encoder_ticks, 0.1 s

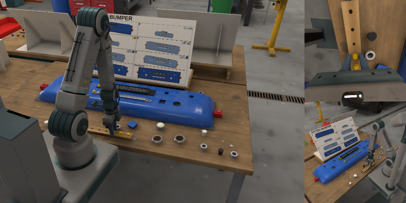R joints -3 33 0 145 -9 3 -87, 349 17 31, 0 0 -100, 99 16 0, 26. Torso joints 577. Base. Camera -457 -559 890, 75 33 -57, 41 -91 0
2015,2420,2053,3696,1950,2078,1057,26,577,0,0,2048

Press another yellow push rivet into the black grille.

2014,2420,2053,3696,1950,2078,1057,26,577,0,0,2048
